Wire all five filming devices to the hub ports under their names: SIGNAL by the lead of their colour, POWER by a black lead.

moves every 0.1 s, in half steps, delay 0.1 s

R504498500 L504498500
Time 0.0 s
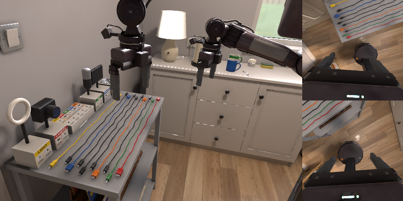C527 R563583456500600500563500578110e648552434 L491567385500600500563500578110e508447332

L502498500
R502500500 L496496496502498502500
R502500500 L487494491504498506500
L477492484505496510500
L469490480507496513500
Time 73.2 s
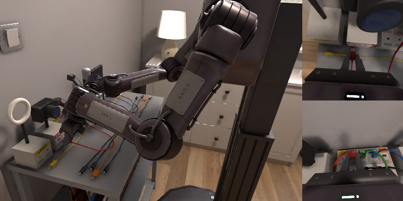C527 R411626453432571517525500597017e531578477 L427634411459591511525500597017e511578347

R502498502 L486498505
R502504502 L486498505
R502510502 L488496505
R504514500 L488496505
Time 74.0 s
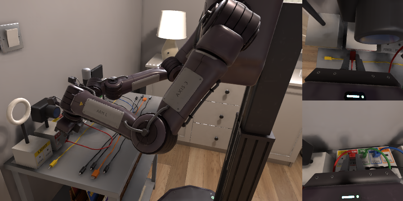C527 R410628453430569518525500597017e530578476 L423634412460591510526501597017e508577350

R506536500 L471500508
R506532500 L478500507
R506530500 L480500507
R506514500 L492500503
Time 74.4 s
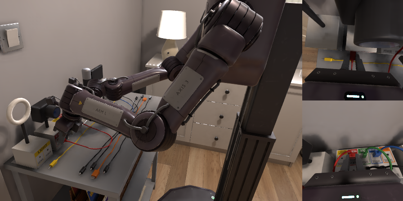C527 R410629453430569518525500597017e530577476 L422634413460591510526501597017e506576352

R506498500 L504500500
R506494500 L506498498
hold
hold
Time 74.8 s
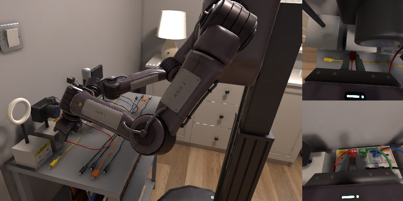C527 R410629453432571518525500597017e530578476 L422634413459591511525500597017e508577350

R506494502500500500510 L504498500500500500510
R506494502500500500506 L504498500500500500506
hold
hold
R504498502
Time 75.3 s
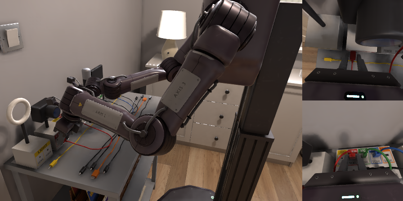C527 R410629453432571517525500597027e531578477 L422634412459591511525500597027e508577350

R500500502e487492521
Re479486543
Re477482547
Re477478541
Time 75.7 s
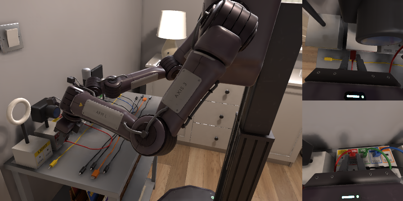C527 R410629453432571518525500597023e529577482 L422634412459591511525500597023e508577350

Re476476536
Re474472532
Re472470528
Re472466524
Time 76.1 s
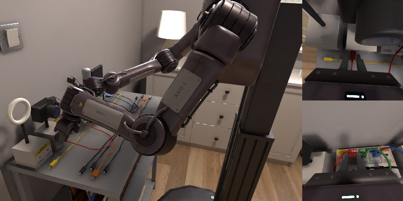C527 R410629453432571518525500597023e522570493 L422634412459591511525500597023e508577350

Re471464518
Re471462512
R504498500e469460508
Re468458504
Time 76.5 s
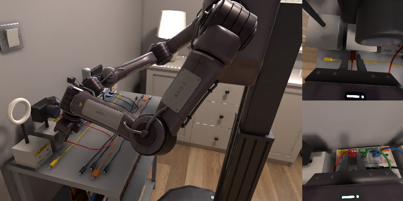C527 R410629453432571518525500597023e518564496 L422634412459591511525500597023e508577350

Re470456498
Re470454492
Re471454488
Re471454484
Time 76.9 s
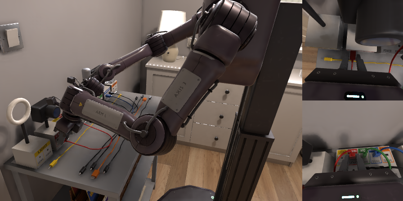C527 R410629453432571518525500597023e511555497 L422634412459591511525500597023e508577350

Re473454478
R510488499e481460487 L506494500
R526472496e491472511 L512484499
R545458491e500482530 L520472497
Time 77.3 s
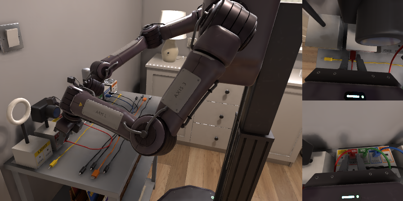C527 R412627453432571518525500597023e506543497 L423634412459591511525500597023e509577349

R559446488e505488538 L528462494498498500500
R573440489500500498500e509492543 L531464488498490500500
R584442496502498496500e513498543 L529474480500476502500e516512503
R585454518505494492500 L526486474500468500500e518512505
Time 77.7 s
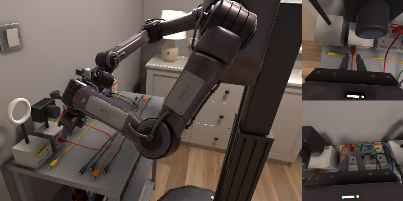C527 R423617451432572517525500597023e507541504 L427627411459591509522500598023e511579349

R583476556509488485500 L520496473500464500500
R578494587511482479500 L518502475500464500500
R575504603514482477500e544476585 L520504477500464500500
R573508605516480475500 L518502477498462500500
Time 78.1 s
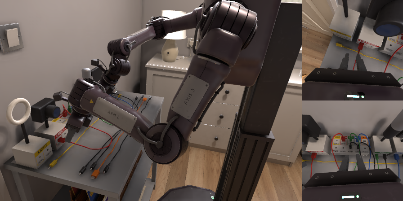C527 R441611461438577516515492599023e514540520 L432626404458591498496500600023e517582351

R573510603516478471500 L518502475498462500500
R573514601518474467500e548464561 L518502473500464500500
R568518595520470463500e535462542 L518502475500464500500
R563522584523468459500e522474526 L518504475500464500500
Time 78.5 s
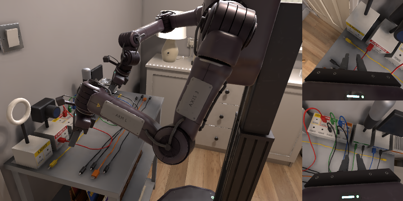C527 R457613485453587517495478597023e525533536 L436627399460591486468500595023e522585354

R555524572525466458500e505484508 L518502475500464500500
R548522563525466458500e485472491 L518502473500464500500
R544522557525468458500e469458482 L518504475500464500500
R541520553525468460500e460452471 L518504477500462500500
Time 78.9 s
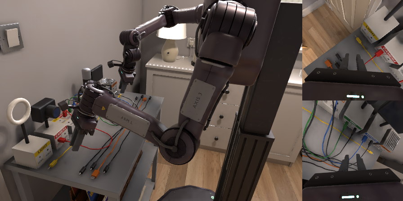C527 R470619503479594526458467585023e525524538 L440628393467591474439500580023e526587356

R539520551523466459500e456454461 L520502475500462500500
R537518549523468459500e457472457 L520502477500464502500
R535518546525468460500e459496455 L518504477498464502500
R535520544525466460500e457500451 L518506477498464500500
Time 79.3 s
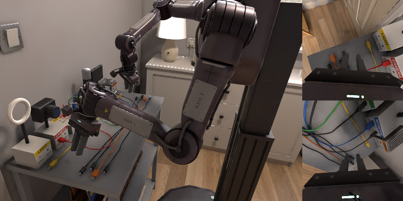C527 R478624515500591541428472564023e516518530 L444629388475591466419500559023e528589358

R533520544523466459500e460502445 L517508479500464500500
R531520546523468461500 L517512483500466500500
R529524542522468463500 L515516485500472500500
R524528532520472467500 L511518491500478500500
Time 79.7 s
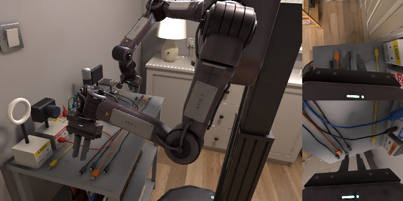C527 R485629525514580558409488539023e509521519 L447631384485591460406501535023e529589359

R515530519516480475500 L508518495500484500500
R507524509509488485500 L504514496500490500500
R504512502504494494500
hold
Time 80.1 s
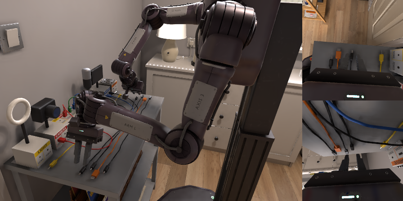C527 R487635529518571568403501525023e507528512 L448635383490591459403501525023e529589358

R502498500
hold
hold
hold
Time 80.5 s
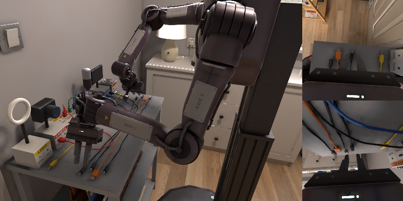C527 R487635529518571568403500525023e507528512 L448635383490591459403501525023e529589358

hold
R502500498
hold
hold
R502498500
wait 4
R500508498500496500500 L502510502500502500500
R500518498500492500500 L504520504500504500500
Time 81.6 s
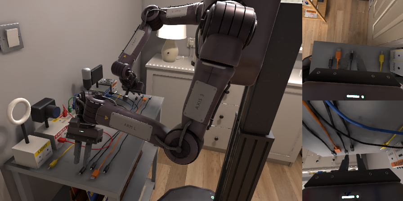C527 R487635529518571568403500525023e506528512 L448635383490591459403501525023e529589358

R500524498500492500500 L502524504
R500524498 L502524504
R500522498 L502522502
R502518500 L502516500
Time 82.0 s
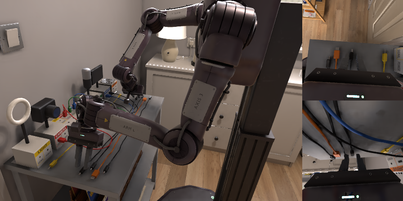C527 R487640528515571569402500520023e506532510 L448641384490590459404501527023e527588356

L502508500
R504504500
L502500500
hold
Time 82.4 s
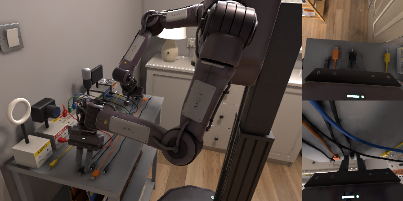C527 R487642528514570570402500520023e506533509 L448643384489591459404501527023e527588356

R504504500498500500477 L502500500500502500477
hold
L502500500500500500500
hold
hold
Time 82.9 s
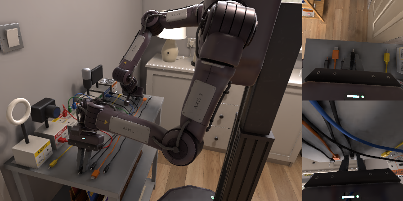C527 R487642528514571569402500520023e506533509 L448643383489591459404500527011e527588356

hold
hold
hold
R510484497498502502500 L504486502
R523466491494504506500 L510472501500502500500
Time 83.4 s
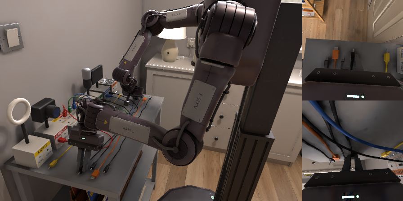C527 R486642528514571569402500520011e506533509 L448643383489591459404500527011e527588356

R558470478485512515500 L532468496500510500500
R592486466476520524500e537460577 L559476490500518500500e553508483
R597492460472524530500 L577484485500524500500e566504470
R577488457470526532500 L581490483500526500500e569494456
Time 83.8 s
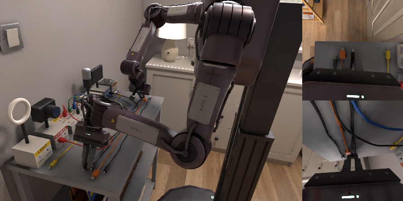C527 R498637524511579560405492529011e511524522 L455637383486591460406500534011e535589354

R521478459468528534500 L573492485500530500500e561486452
R466470462466528534500e572478569 L557490490498534500500e547484455
R438466464466528534500e576494563 L518486499498538500500
R428462467466526536500e577508555 L481482511500540498500
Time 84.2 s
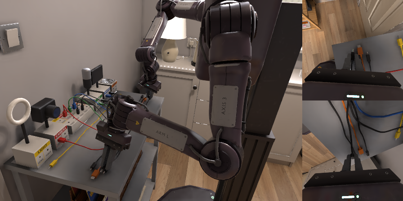C527 R502631514497594534419478555011e530518542 L471635380475590465419500559011e550585342

R420462461466528536500e563508540 L459478519500542498500e483508513
R419462451468528536500 L452476523500542500500e467494508
R414464436470526536500 L450476525502542502500e463494510
R413472422470524532500 L454484527502542500500e467506516
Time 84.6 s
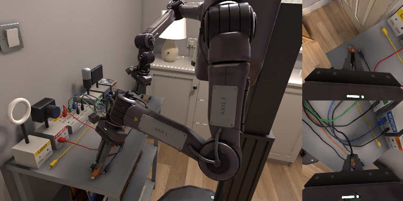C527 R487624506478597515438475574011e538519548 L463630384467591474439501579011e547586344

R412476412472522528500 L458484535500542500500
R418482408476520526500 L461488542500540500500
R420484405478518525500 L467492550500542500500
R422484405478516523500e445520454 L472494556500542500500
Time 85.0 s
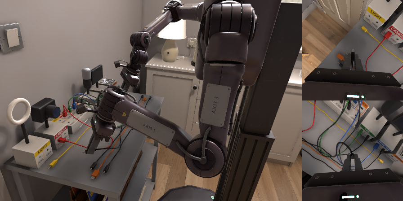C527 R467619487459591500457480588011e533522544 L453627392460591486467501595011e539587347

R422486405480516523500e445524452 L476498561500542500500
R422484407480516523500e449528449 L478502567502542500500
R422484407478518523500e452528445 L477504569502542500500
R420486411478516523500e456532439 L475506569502540500500
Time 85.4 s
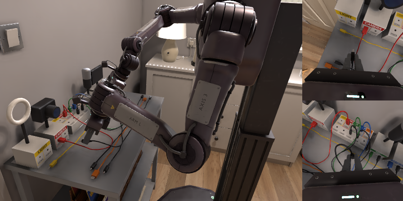C527 R449615466444582493472489595011e521528534 L447627405458591499500501600011e528585348

R416496430483514519500e462534439 L466516558502530500500
R417512454487510515500e468530442 L457524543500520500500
R439542482493506510500e477526452 L452524529500510502500
R462562501 L453518519
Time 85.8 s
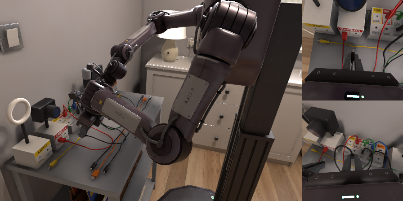C527 R430615450432572489484500599011e512534521 L439631418459591509524500597011e516581349

R471550510 L463510510
R473524512 L475504508
R483508509 L488500505
hold
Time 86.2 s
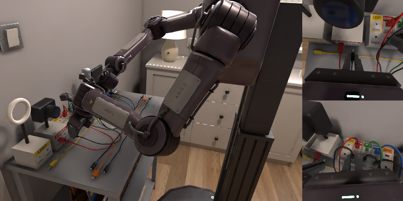C527 R421625450430571489485500599011e510539514 L430634421459591510525501597011e510579352

hold
R504498502
hold
hold
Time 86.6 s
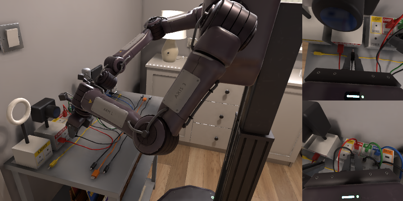C527 R421625451430571489485500599011e510539514 L429634421459590510525500597011e510579352

hold
R502498502
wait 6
L494498502
R502500500 L488498503
R502504500 L486498505
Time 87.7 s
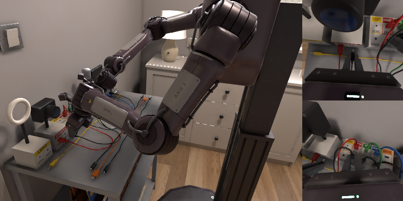C527 R421625451430571489485500599011e510539514 L428634421459590510525500597011e509579352

R502510500 L488498503
R502516500 L488498503
R506520500 L486500505
R504526500 L480500505500500500500
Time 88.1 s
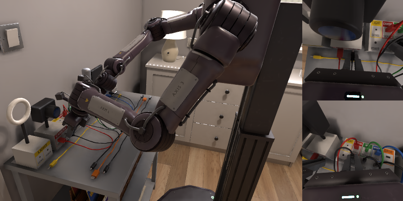C527 R420627451430571489485500599011e510541513 L425634422459591510525501597011e507578354

R504534500 L476500506
R504536500 L473500508
R504538500 L471500508
R506532500
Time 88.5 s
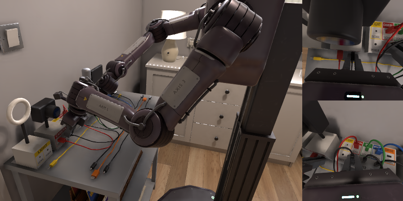C527 R420629451428569489485500599011e510543512 L424634422460591509525501597011e505577357

R506528500 L480500505
R506514500e496494498 L492500503e497496490
R506498500 L504500500
R506494500 L506500498
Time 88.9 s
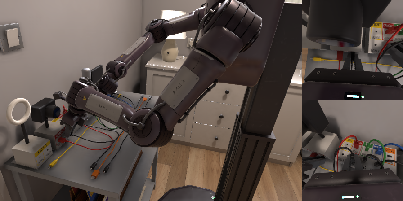C527 R420629451429569489485500599011e510542512 L424634422460591510525501597011e505577357

hold
hold
R504494502500500500510 L504500500500500500510
R504494502500500500506 L504500500500500500507
hold
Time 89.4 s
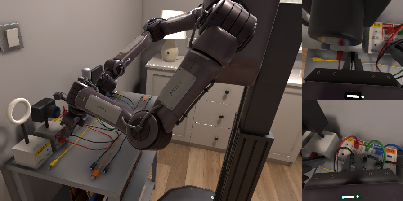C527 R420629451431571489485500599011e510541513 L424634422459591510525500597011e506577355

hold
hold
L504496500
hold
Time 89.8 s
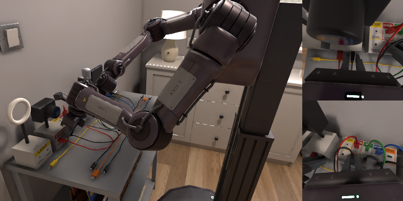C527 R420629451430571489485500599015e510541513 L424635422459591510525500597018e506577354

hold
R504496500
R516484501 L504492500
R530470504 L510484497
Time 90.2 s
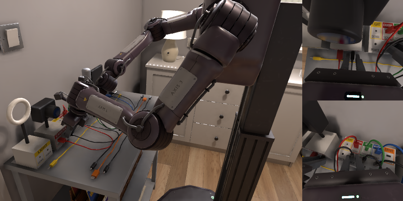C527 R421628451431571489485500599017e510541513 L424634422459591510525500597018e506577354

R544456507 L518476495
R556448504e515474539 L522470495
R562444500e516472537 L522468497
R564448498e518480533 L518472497
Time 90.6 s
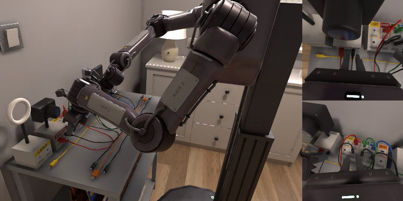C527 R430619452430571489485500599017e513536521 L427630421459591510525500597018e508579354

R552458497e514486525 L514478497
R536472498e509490517 L510486497
R518486499 L506492498
hold
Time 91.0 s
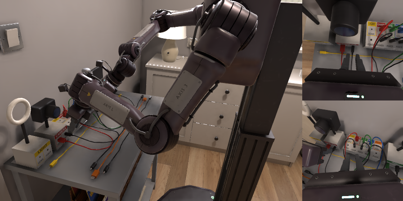C527 R441610452430571489485500599017e517532528 L430625421459591510525500597018e510580355

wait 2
L502498500
hold
R502500498
hold
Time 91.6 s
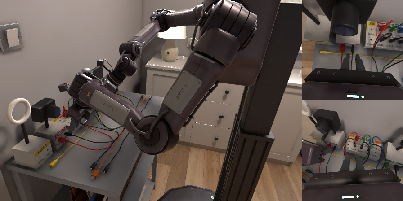C527 R442610451431571489485500599017e517532528 L430625421459591510525500597018e510580355

hold
hold
R515500523504496496536 L501500492500490500500
R529502552509492491500 L501502484500480500500
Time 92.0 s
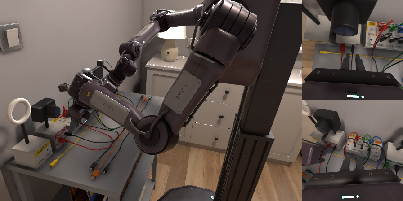C527 R442610452431571489484500599017e517532528 L430625420459591510524500597018e510580355

R543504581513488485500e537470549 L501502478500470500500
R553506604517484481500e549462553 L500502472500460500500
R557508614519482479500e557464552 L498504466500456500500
R557512614520482475500e555468548 L499506462500454500500
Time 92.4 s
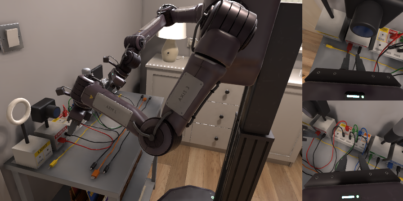C527 R451611471441580491473491596043e525526538 L430626415458591499498500600018e513582357

R551516612524478470500e538470531 L499508462500452500500
R543522609530472464500e513474509 L499506462500452500500
R534526598535470462500e484476493 L499504462498452502500
R526526586535470460500 L499506462498452502500
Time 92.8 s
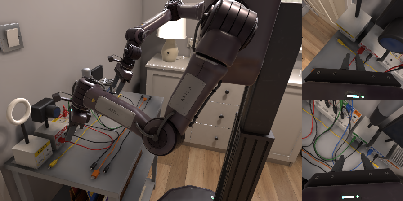C527 R462616496463593500453481586053e534519546 L429627406461591484462500593018e515583358

R519526575535470460500 L499506462500452500500
R513524569535470460500 L501506462502452500500
R510524565535470460500 L503506462500452500500
R506524561535470462500 L503506462500454500500
